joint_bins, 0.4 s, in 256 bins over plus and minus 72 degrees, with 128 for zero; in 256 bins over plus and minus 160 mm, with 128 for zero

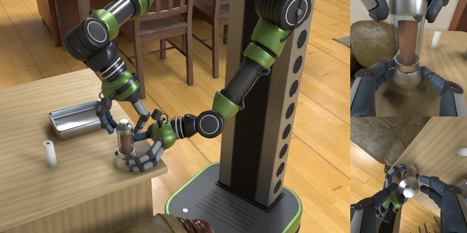R joints -18 25 63 39 -92 83, 561 2 118, 0 -1 -100, 41 -91 1, 45, tips 0 -31 145, 12 31 146, -12 31 147. L joints -19 10 32 127 -47 -52, 558 -1 20, 94 -24 -23, -27 -96 -7, 47, tips 0 32 145, 12 -30 146, -12 -35 145. Torso joints 828. Base. Camera 1147 661 751, -63 -53 -57, -64 77 -1

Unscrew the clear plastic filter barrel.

122 114 148 99 173 211 79 128 131 128 128 124 128 128 124 128 128 128 128 128 128 128 66 128 128 128 128 128 128 128 128 128 128 128 128 128
